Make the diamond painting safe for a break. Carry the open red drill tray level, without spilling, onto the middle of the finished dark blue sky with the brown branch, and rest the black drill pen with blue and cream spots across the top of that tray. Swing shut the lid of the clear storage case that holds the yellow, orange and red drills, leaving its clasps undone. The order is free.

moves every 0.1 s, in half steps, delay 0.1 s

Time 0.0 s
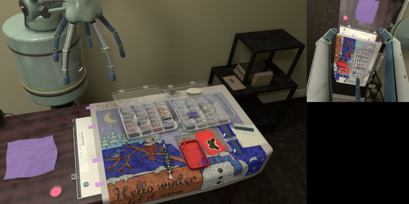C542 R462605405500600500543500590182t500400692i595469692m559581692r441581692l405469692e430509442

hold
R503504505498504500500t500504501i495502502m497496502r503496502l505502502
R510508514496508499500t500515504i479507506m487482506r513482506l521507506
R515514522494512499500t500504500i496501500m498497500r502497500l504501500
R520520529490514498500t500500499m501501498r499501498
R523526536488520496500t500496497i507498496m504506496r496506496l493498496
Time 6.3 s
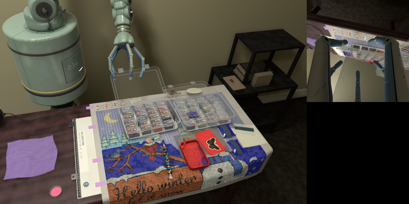C542 R480670479508571430585459468110t500438691i558481691m536549691r464549691l442481691e462570555

R522426437523494512500e527382361
R529436430519496505500
R537446427517500496500
R547460432516502488500
R554470437515504480500
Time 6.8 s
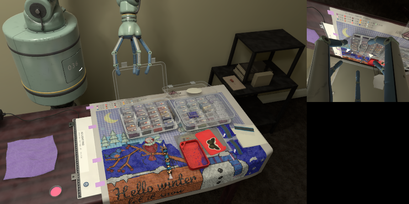C542 R488654463506584446588470464110t500438691i558481691m536549691r464549691l442481691e468540519

R553480441516506474500
R553488447518510472500
R544492448524512475500
R536494447530510478500
R527498441533508483500
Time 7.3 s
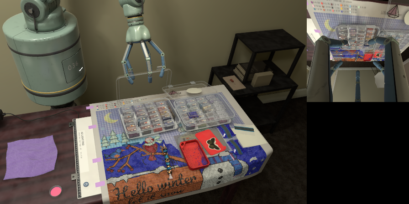C542 R502650449521590462577461450110t500439691i558481691m536549691r464549691l442481691e467532495

R521506441534506487500
R515514442532504491500e452518339
R510522445528500492500e452536363
R514524449524496491500e450550379
R509532453523494493500e447566395
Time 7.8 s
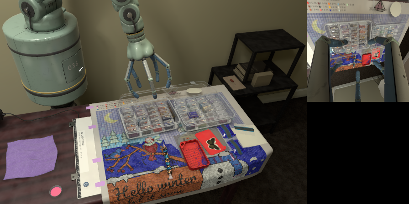C542 R507653436528595488572471437110t500439691i558481691m536549691r464549691l442481691e456534453

R511532453523494493500
R509536457523494495500
R504542462523494497500e497564469
R501544470520494499500e525552484
R505542470518494499500e540550492
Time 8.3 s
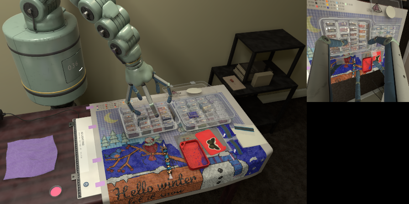C542 R509663426533594512574482435110t500439691i558481691m536549691r464549691l442481691e446554433

R504542474521494497500e548554491
R506538475521494497500e555554484
R508536475521492497500e554560476
R507536479523492497500e547572469
R507536481525494498500e537580459
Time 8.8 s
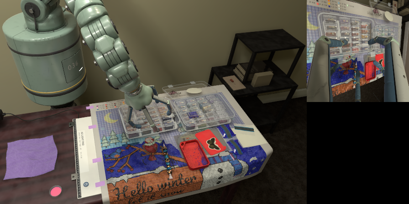C542 R509673420533589532578494438110t500439691i558481691m536549691r464549691l441481691e458569428

R504534484527492496500e520588446
R502530486529492496500e508592436
R501526492527492496500e495586443
R502518500
R500512502e494514487
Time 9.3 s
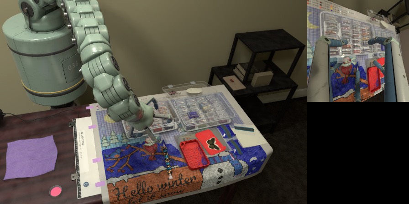C542 R510681418531578555583507444110t500439691i558481691m536549691r464549691l441481691e463591415

R500506500500502498500l501500500
R498506498e494492489
R500504500
R498506500
R498510502
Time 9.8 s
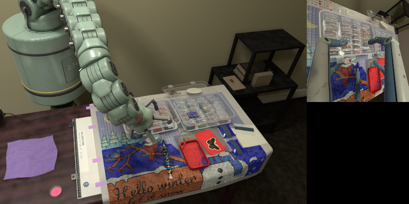C542 R510682418532577555582506444110t500439691i558481691m536549691r464549691l441481691e462593412

R500506500
R500506500
hold
R500502500
hold
hold
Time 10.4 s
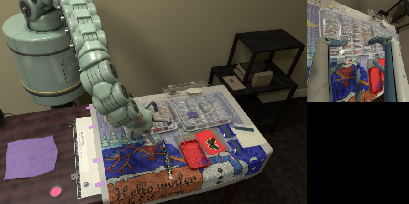C542 R510684418532577555582506443110t500439691i558481691m536549691r464549691l442481691e462594412

hold
R499502494
R502502486498500500500t500498500i502499500m501501500r499502500l499500500
R508494477490502500500
R517482470479504503500t500498500m501502500l498499500
R527472470471504504500t500495500i505498500m503505500r497504500l494498500
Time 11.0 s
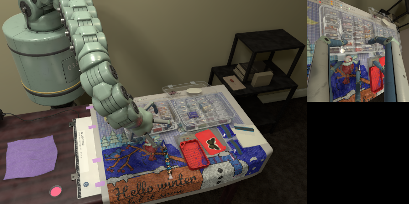C542 R510684415532579552582505443112t500437691i559481691m536550691r463550691l441481691e462594411

R533472471467506505500t500498500i502499500m502502500r499502500l497499500e524416528
R542468474463506504500t500494500i506498500m504505500r496506500l494498500
R544470476463506506500t500499500i501500500m501501500r499501500l499500500
R549472481463506506500t500494500i506498500m504505500r496505500l494498500
R554472480461508506500t500499500i501500500m500501500r500500501l499500500
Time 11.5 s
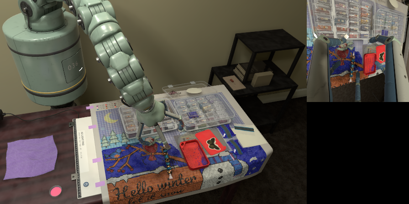C542 R519678407530592526579491440124t500432691i565479691m540555691r460555691l435479691e469576420

R555474484461508504500t500494500i506498500m503505500r497505500l495498500
R559474487463506504500t500499500i501500500m500501500r500501500l499500500
R556480488463506504500t500494500i506498500m504505500r496505500l494498500
R556484492463506504500t500499500i501500500m501501500r499501500l499500500
R552486494463506504500t500494500i506498500m504505500r496505500l494498500
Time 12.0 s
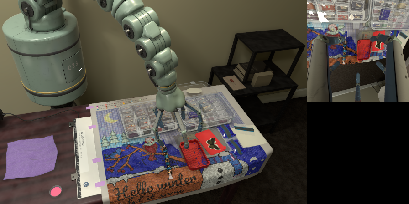C542 R534671400526596493577475441133t500427691i569478691m543559691r457559692l431478692e480565434

R550490491463508504500t500491500i509497500m506508500r494508500l491497500
R547498495461508504500t500486500i514495500m509512500r491512500l486495500
R541504498461506504500
R531510497463506504500
R525514496465506503500
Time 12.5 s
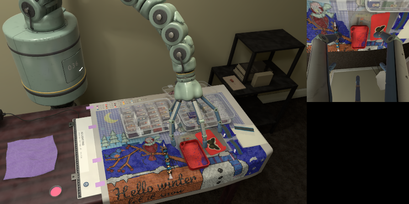C542 R546669397521589460575459448165t500412692i584473692m552572691r448572692l416473692e493568450

R516516498473504502500
R508512499480504501500
R502508498
hold
hold
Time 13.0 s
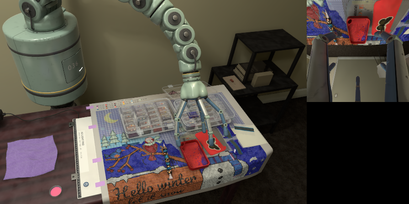C542 R550671395518579441574450455167t500411691i585472691m553573691r447573692l415472692e499577460

R498502500500500502500
hold
hold
hold
R504512488
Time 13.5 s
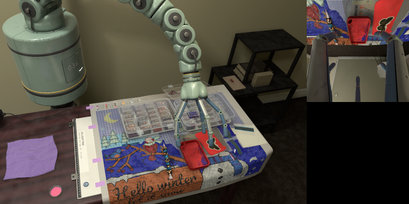C542 R550672395517579441574450455167t500411691i585472691m553573691r447573692l415472692e499577460

R508526475
R512542463
R516544460498502498500
R511550465
R510542475
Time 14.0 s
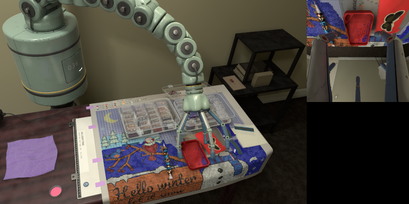C542 R552680387516579441574451454167t500411691i585472691m553573691r447573692l415472692e501589456

R506532485
R503524492t500503500i497501500m498498500r501498500l502501500
R502514498i496501501m498497501r502498501l503501501
R499508504t500508501i490503502m494491502r506492502l510503502
R499506506t500503500i497501500m498497500r502497500l503501500
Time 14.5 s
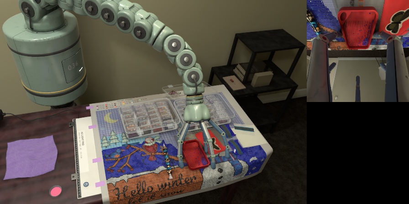C542 R553687385516579441574450454162t500413692i582473692m551570692r449571692l417473692e500600454

R497506506t500504500i495502499m497496499r502497499l504501499
R497504506t500505500i499500499r503496499
R499506506t500500499i497501499m498497499r501498499l502501499
R501504504t500500499i498501500m498497500r502497500l504501500
Rt500499500i500500499m499499500r500501500l501500500
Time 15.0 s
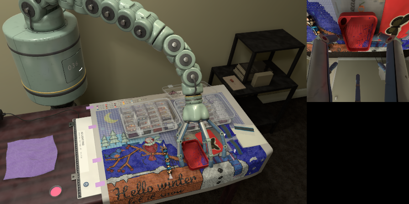C542 R553689386516579441574450454146t500422692i574476692m547564691r453564692l423475692e501599455

Rt500504501i492503501m494492501r506492501l509503501
Rt500510501i483506501m489485501r511485501l517506501
Rt500515501i477508501m486480501r515480501l523507501
Ri481506500
R500498498t500518500i479507499m492489499r508489499l513504499
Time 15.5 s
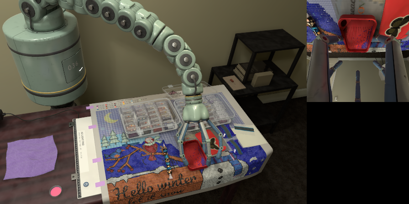C542 R553689387516579441574450454115t500425692i567478692m534546692r466547693l444482693e501600455

R500494498
R502484500i480506499l504501499
R502474500i478506500
R500476500i477506500
Ri477506500
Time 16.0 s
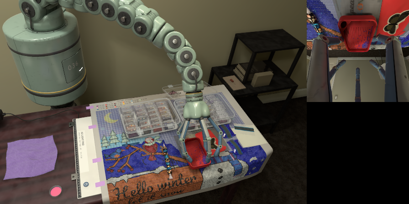C542 R553685386517578440574450455101t500427691i568478692m528539691r471539692l453485692e501597455

Ri476506499
Ri476506499
R500500500i476506499
Ri476506500
R498500500i477506500
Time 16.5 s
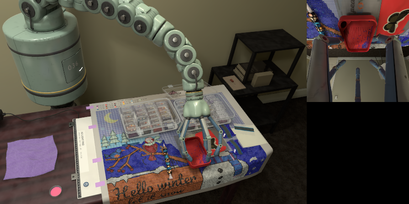C542 R553684386517579440574450455101t500427691i568478691m528539691r471539692l453485692e501595455

R492492499500504500500i477506500
R483482495500508500500i476506500
R461478490500510500500i476506500
R440478483500512500500i476506500
R426484481502512500500i476506500
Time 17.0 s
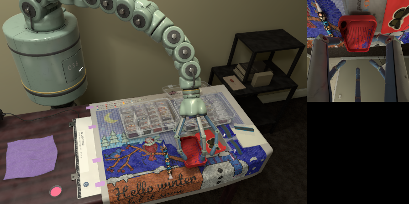C542 R547681385514578439571449451101t500427691i569478692m528539691r471539692l453485692e500591455

R418490477502512502500i476506500
R416496477500512502500i476506500
R418500479500512500500i476506499
R416504479502512500500i476505499
R415508477502510502500i476505500
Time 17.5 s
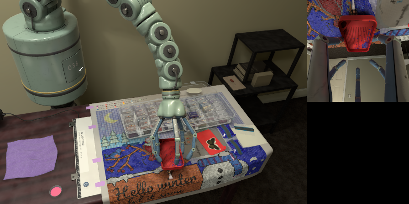C542 R525680379507579439565450443101t500427691i568478691m528539691r471539692l453485692e492580450

R420512480500510502500i476505500
R426514481500510500500i476505500
R431520485502510502500i476505500
R444520485500510502500i476505500
R455524489500510502500i476505500
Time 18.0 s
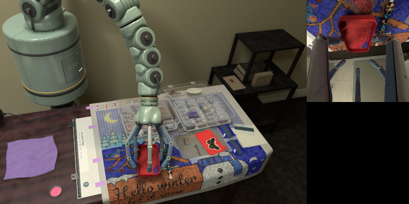C542 R506683374502579438561450438101t500427691i569478691m528539691r471539692l453485692e483577442

R467528493i476505500
R478524497500504500500i476505500
R488520498i476505499
R496512499i476505499
Ri476505500
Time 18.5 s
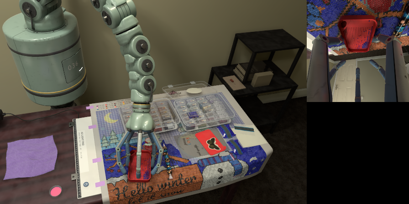C542 R499689372499579438558450435101t500427691i569478691m528539691r471539692l453485692e480582440

R500502500i476505500
Ri476505500
Ri476505500
Rt500513501i479504500
Rt500505501i491502501
